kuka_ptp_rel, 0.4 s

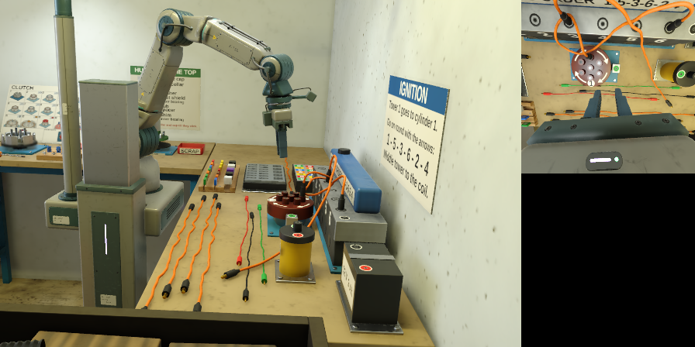R joints 106 18 -10 94 8 63 -42, -138 -476 234, 3 -12 -99, -98 -22 0, 25. Torso joints 500. Base. Camera -1422 -523 512, 96 8 -26, 9 -99 4

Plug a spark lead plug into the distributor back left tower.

PTP_REL {A1 2.67, A2 8.13, A3 -1.43, A4 -8.66, A5 -7.44, A6 9.04, A7 -12.07}
